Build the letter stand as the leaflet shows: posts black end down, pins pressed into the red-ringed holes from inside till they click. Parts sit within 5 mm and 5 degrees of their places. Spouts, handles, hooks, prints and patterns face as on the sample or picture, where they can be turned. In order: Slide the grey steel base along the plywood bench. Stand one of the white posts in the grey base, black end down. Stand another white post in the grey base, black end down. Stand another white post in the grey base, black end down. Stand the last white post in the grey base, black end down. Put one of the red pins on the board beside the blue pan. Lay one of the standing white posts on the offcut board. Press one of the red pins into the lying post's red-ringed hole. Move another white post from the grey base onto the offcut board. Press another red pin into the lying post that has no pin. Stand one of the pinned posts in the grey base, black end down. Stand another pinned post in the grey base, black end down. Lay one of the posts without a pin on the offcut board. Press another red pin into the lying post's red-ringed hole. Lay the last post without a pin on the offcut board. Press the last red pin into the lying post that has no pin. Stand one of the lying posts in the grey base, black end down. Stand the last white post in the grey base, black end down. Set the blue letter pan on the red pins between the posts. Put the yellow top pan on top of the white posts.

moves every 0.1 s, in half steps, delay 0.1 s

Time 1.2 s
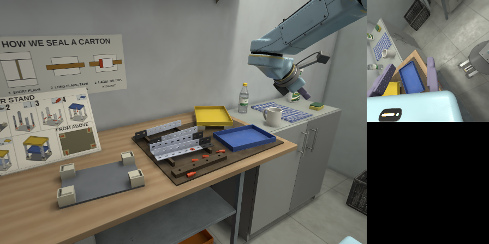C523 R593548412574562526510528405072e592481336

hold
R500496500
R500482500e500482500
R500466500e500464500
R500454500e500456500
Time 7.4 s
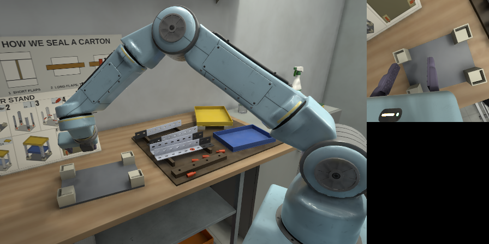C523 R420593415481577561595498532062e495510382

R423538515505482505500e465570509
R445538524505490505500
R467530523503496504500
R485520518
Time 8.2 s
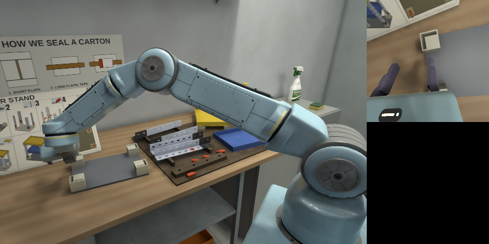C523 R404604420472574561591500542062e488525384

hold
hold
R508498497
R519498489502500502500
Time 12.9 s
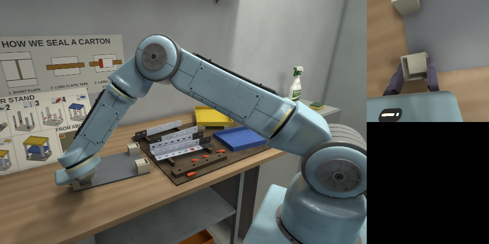C523 R421615404470574560590500545042e490516380

R539498452500498498500e505476479
R543496451500498498500e505476477
R547496449502498500500e507474479
R549496450502498500500
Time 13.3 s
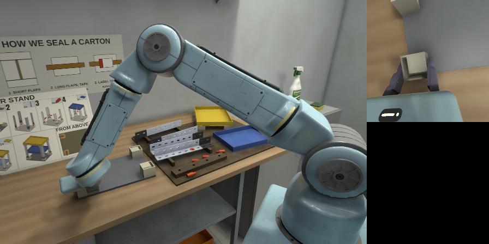C523 R428616396467574558587500549043e491512377

R550496452500498498500
R548494455500496498500
R548494457
R541494464502500498500
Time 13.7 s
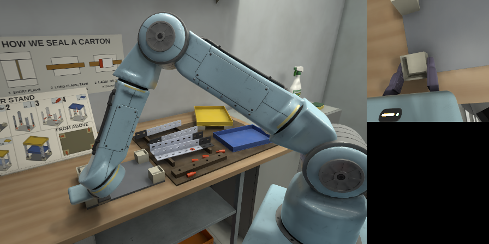C523 R439616385464574556584500554043e493506372

R534494473502500500500
R524494482
R516494487500502500500
hold
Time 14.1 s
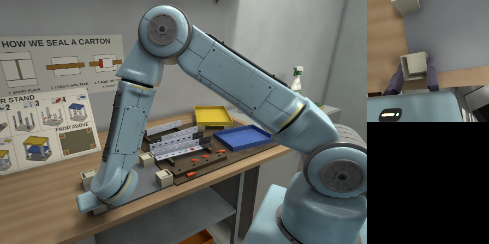C523 R445616380462574556583500556043e494505370

hold
hold
R500500500500500500500
hold
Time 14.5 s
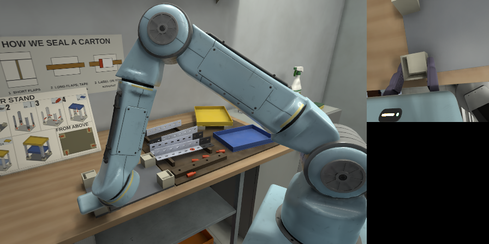C523 R446616379463574556583500556042e494505370

hold
hold
R500500500500500500513
hold
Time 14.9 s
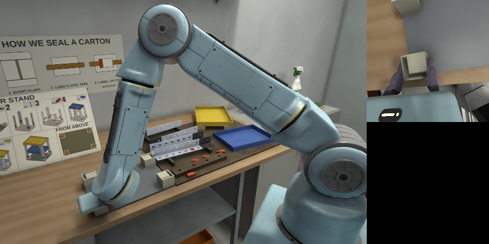C523 R446616379463574556583500556043e494505370

hold
hold
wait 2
R502488500
R504474501500502500500
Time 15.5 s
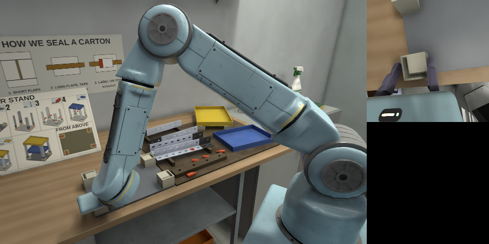C523 R446616379463574556583500556056e494505370

R509460509500506500500
R513452516500508500500
R520452529500516500500
R528458542502524500500
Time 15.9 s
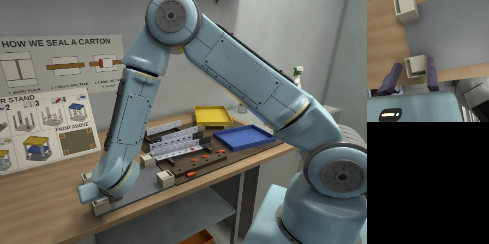C523 R447608381464574557585500553056e499498369

R536470553502532500500
R543480560502536502500
R546488564502538502500
R544490562502538500500e514498526
